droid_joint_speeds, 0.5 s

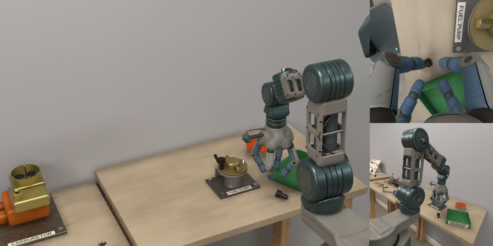R joints 21 6 -4 131 -1 53 43, 467 -176 101, 0 1 -100, 36 -93 -1, 44, tips 0 -31 157, 31 0 157, 0 31 158, -32 0 158. Torso joints 590. Base. Camera -461 1125 1142, 62 -62 -48, -72 -69 -4

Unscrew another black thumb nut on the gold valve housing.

[-0.51, 0.34, 0.38, -0.72, 0.00, 0.34, 2.04, 0.72, 0.000, 0.000, 0.000, 0.000, 0.000, 0.000, 0.000, 0.000, 0.000, 0.000, 0.000, 0.000, 0.000, 0.000, 0.000, 0.000]
